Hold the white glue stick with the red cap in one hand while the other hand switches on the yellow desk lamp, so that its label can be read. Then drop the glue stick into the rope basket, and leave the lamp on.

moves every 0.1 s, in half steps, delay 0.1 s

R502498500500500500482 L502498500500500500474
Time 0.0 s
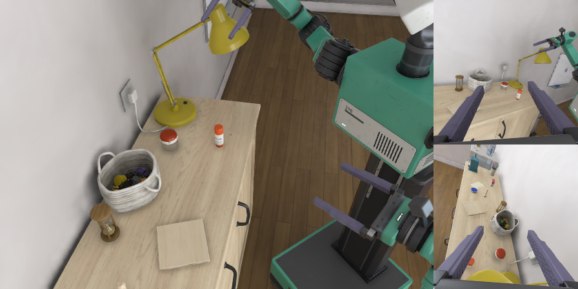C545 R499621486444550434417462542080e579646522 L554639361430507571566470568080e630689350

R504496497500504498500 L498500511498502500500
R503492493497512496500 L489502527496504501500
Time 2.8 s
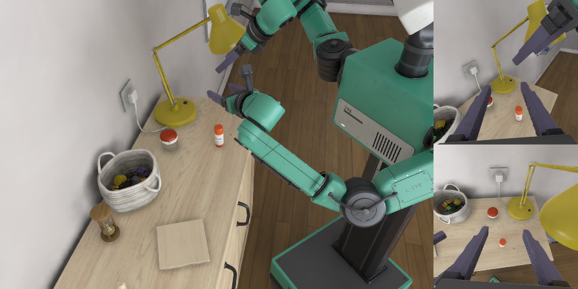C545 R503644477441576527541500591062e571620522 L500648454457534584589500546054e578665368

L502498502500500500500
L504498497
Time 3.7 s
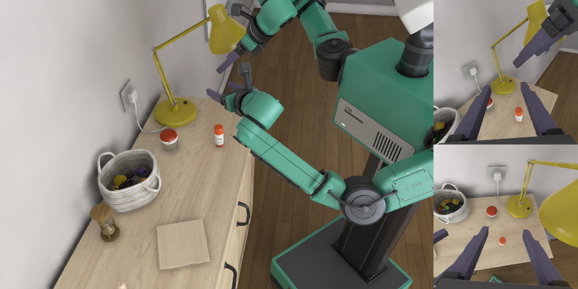C545 R504644477442577527542500591062e570619522 L500648454457534584589500546054e577663368

hold
R502500500 L502500500
R504508499e500510500 L504508499e500510502
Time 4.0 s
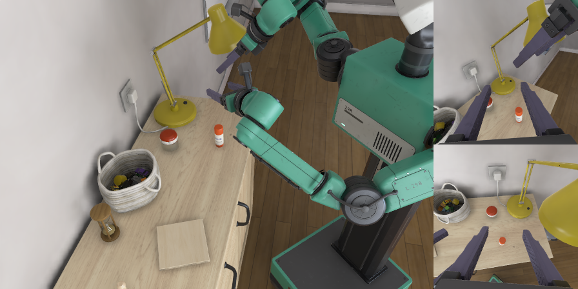C545 R504644477442577527542500591062e570619522 L500648454457534584589500546054e577663368

R504518499e500522500 L504518499e500522502
R504528499e498532500 L504528499e498532500
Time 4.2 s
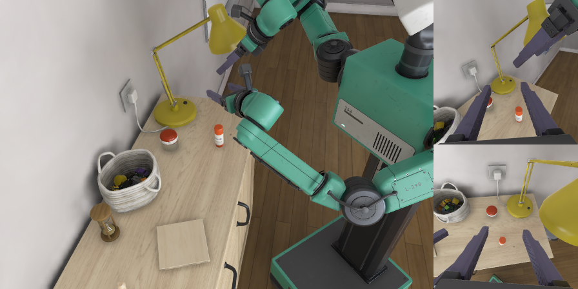C545 R504645477442577527542500591062e570620522 L500649454457534584589500546054e577664368

R502536500e500538500 L502536500e498538500
R502544500e502542500 L502546500e500544500
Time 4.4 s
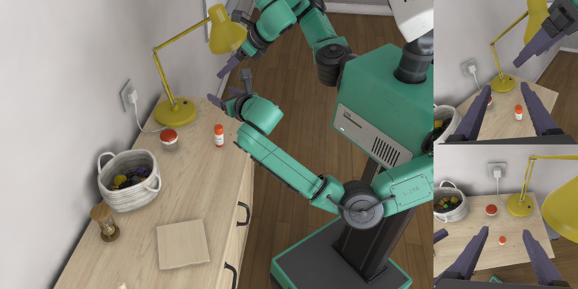C545 R504649477442577527542500591062e570623522 L500653454457534584589500546054e577667368

R502552500e504544501 L502552500e504548501
R504548499e504542501 L504548499e502546502
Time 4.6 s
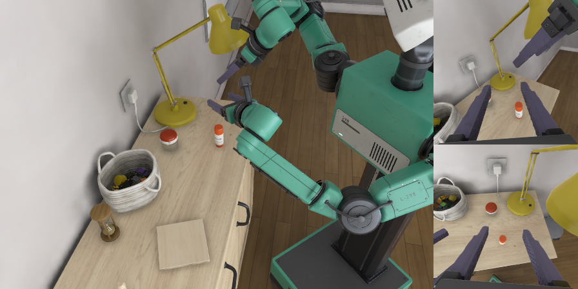C545 R504655477442577527542500591062e570628522 L500659454457534584589500546054e577672368

R504540499e502540500 L504540499e500542500
R504538499e498542500 L504538499e498540500
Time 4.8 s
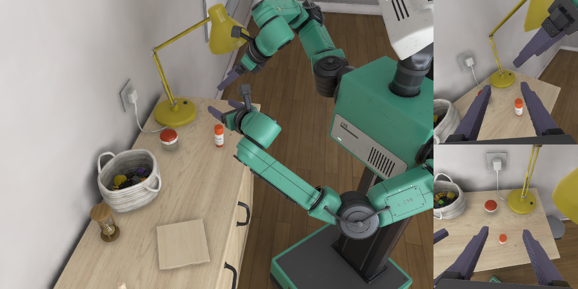C545 R504660477442577527542500591062e571633522 L500664454457534584589500546054e578677368

R504540499e500542500 L504538497e500540500
R502538500e500540500 L502538498e500540500
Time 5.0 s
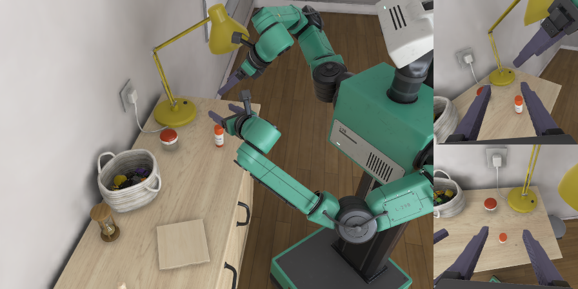C545 R504664477442577527542500591062e571637522 L500668454457534584589500546054e578682368

R502538500e500540500 L502538500e498540502
R504540499e500542500 L504540501e500542502
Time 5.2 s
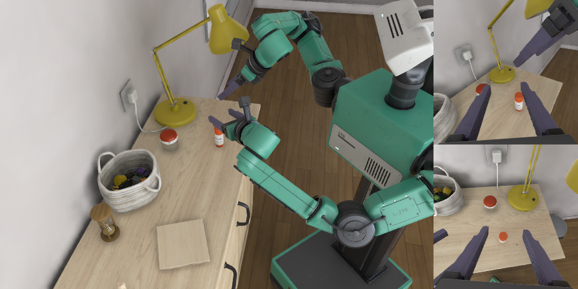C545 R504669477442577527542500591062e571642522 L500673454457534584589500546054e578686368

R504538499e500542500 L504540499e500540500
R504536499e498540500 L502536500e498538500
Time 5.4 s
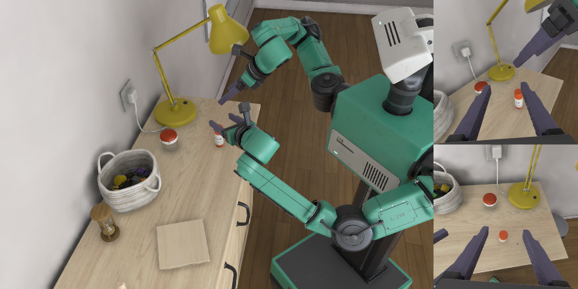C545 R504673477442577527542500591062e571646522 L500677454457534584589500546054e578691368

R502538500e498540500 L502538500e498540502
R502540500e500540500 L504540499e500542502
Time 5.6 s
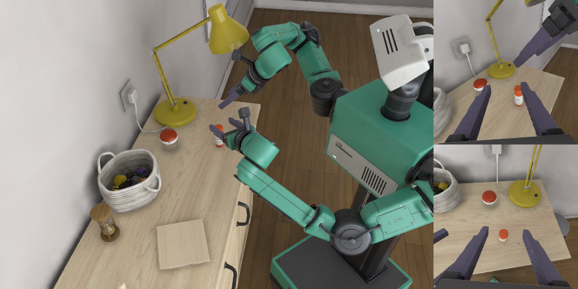C545 R504677477442577527542500591062e571650522 L500681454457534584589500546054e578695368

R502538500e500540500 L504538499e500540500
R504536499e500540500 L502536500e498538500
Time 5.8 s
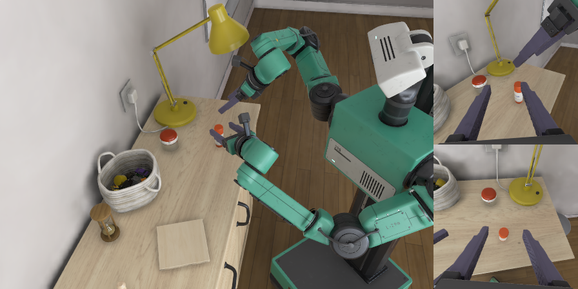C545 R504682477442577527542500591062e571655522 L500686454457534584589500546054e578700368

R504540499e500542500 L502538500e500540500
R502538500e498542500 L504538499e500540500
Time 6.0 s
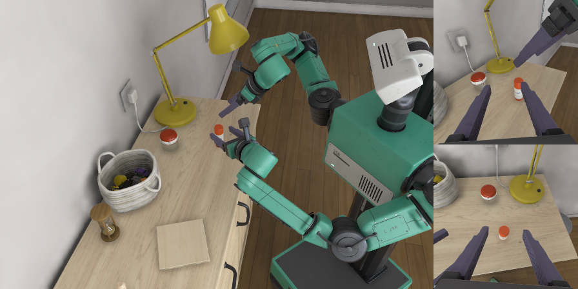C545 R504686477442577527542500591062e571659522 L500690454457534584589500546054e578704368

R502536500e498540500 L504538499e500540500
R504538499e500538500 L502538500e500540502
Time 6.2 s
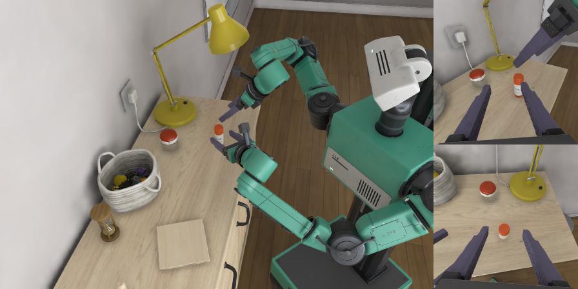C545 R504691477442577527542500591062e571664522 L500695454457534584589500546054e578708368

R504538499e500538500 L502536500e500538502
R502534500e500536500 L502534500e500538500
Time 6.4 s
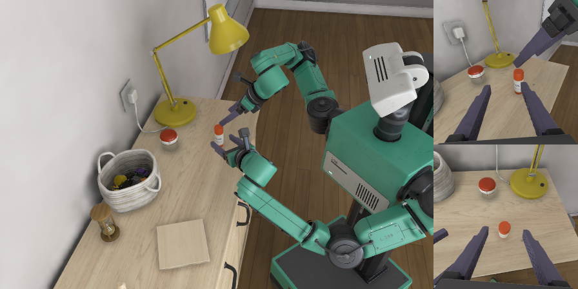C545 R504695477442577527542500591062e571668522 L500699454457534584589500546054e578712368

R502530500e496538499 L504530499e498536500
R502522498e492536500 L504522497e496530501
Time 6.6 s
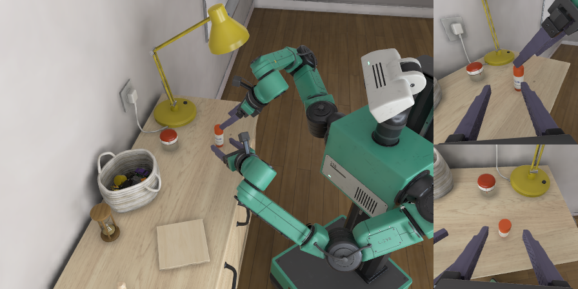C545 R504699477442577527542500591062e571672522 L500703454457534584589500546054e578716368

R502510498e494522499 L502512500e496516501
R504502499 L502502500
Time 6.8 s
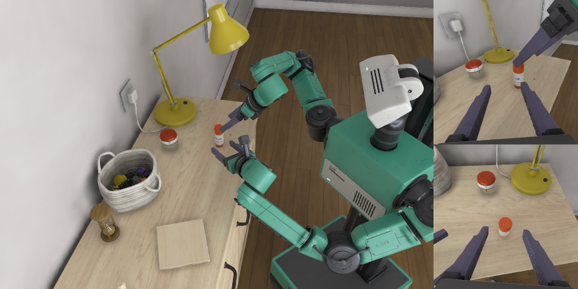C545 R504701477442577527542500591062e570676522 L500705454457534584589500546054e577720368

hold
hold
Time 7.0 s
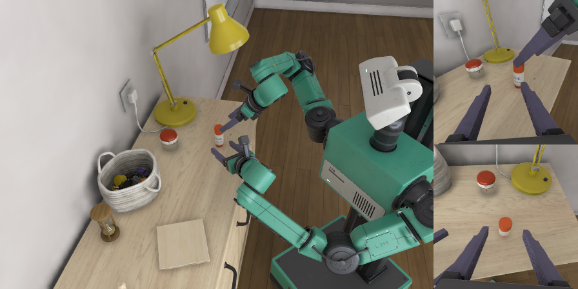C545 R504701477442577527542500591062e570677522 L500705454457534584589500546054e577720368

hold
hold
R489514504 L502500500
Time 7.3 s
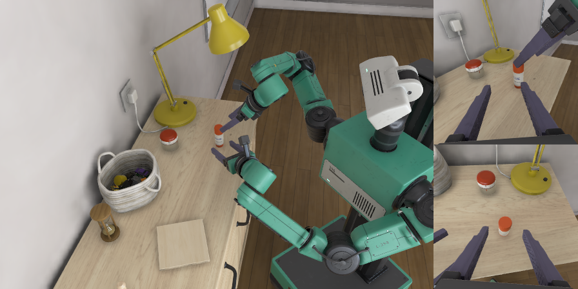C545 R504701477442577527542500591062e570677522 L500705454457534584589500546054e577720368

R478528510
R474532513
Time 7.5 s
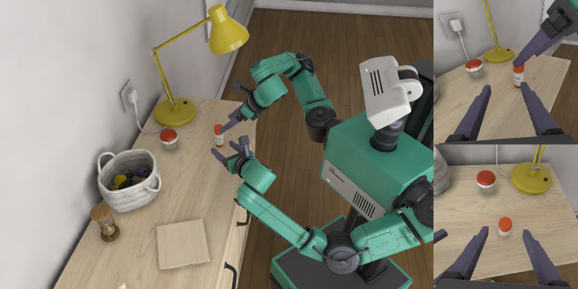C545 R503702477442577527542500591062e570677522 L500705454457534584589500546054e577720368

R478528512
R485520507
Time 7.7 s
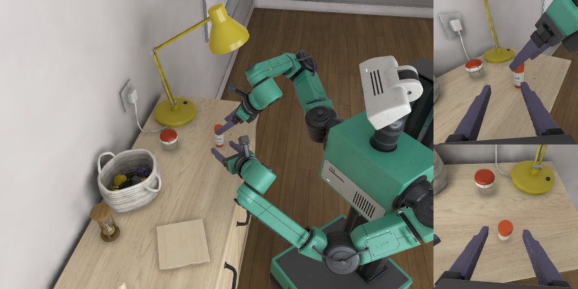C545 R499707479442577527542500591062e572677522 L500705454457534584589500546054e577720368

R493510503
R498504502
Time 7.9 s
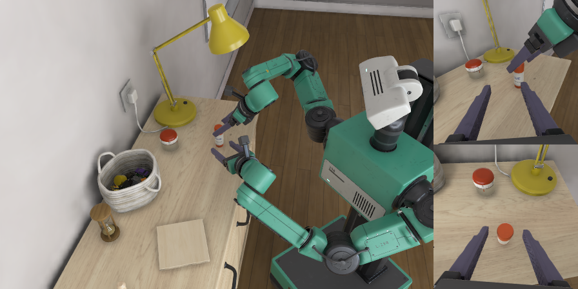C545 R498709480442577527542500591062e572677522 L500705454457534584589500546054e577720368

hold
hold
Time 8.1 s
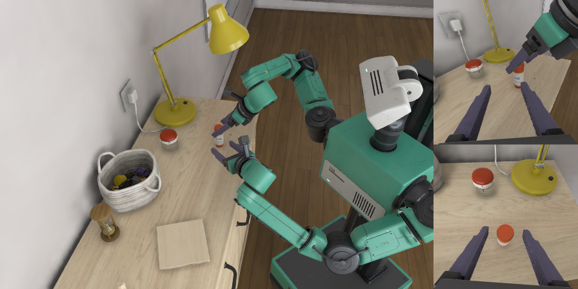C545 R497709480442577527542500591062e572677522 L500705454457534584589500546054e577720368

R502498498500500500460
hold
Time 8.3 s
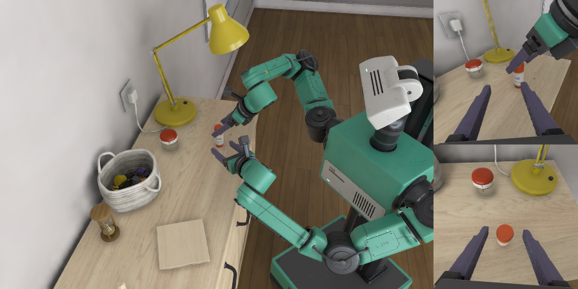C545 R497709481442577527542500591062e572677522 L500705454457534584589500546054e577720368

R500500500
hold
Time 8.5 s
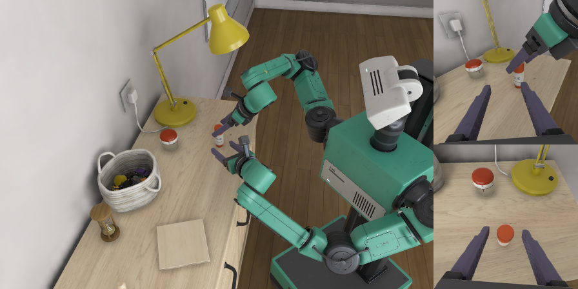C545 R497709480442577527542500591044e572677522 L500705454457534584589500546054e577720368

hold
hold
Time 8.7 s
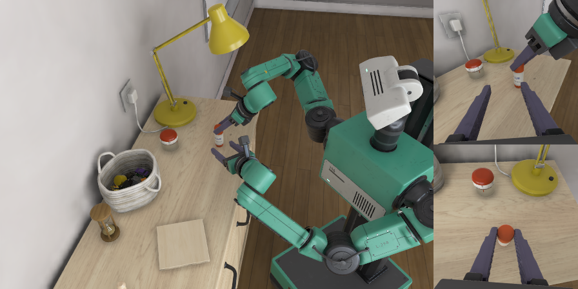C545 R497709480442577527542500591029e572677522 L500705454457534584589500546054e577720368

hold
R504500499500500500490
hold
R502500500
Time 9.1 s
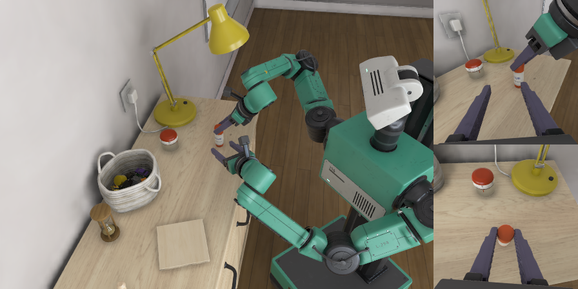C545 R497709480442577527542500591029e572677522 L500705454457534584589500546054e577720368

hold
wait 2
R501482496500494500500
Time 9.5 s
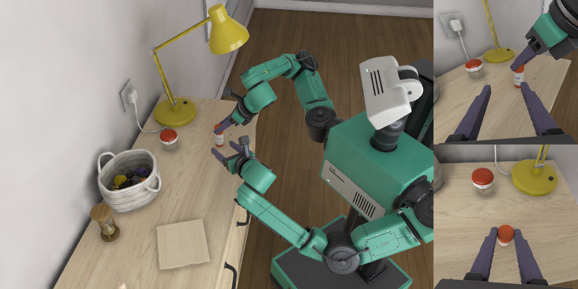C545 R497709480442577527542500591029e572677522 L500705454457534584589500546054e577720368

R500466488500486500500
R495456474500478502500
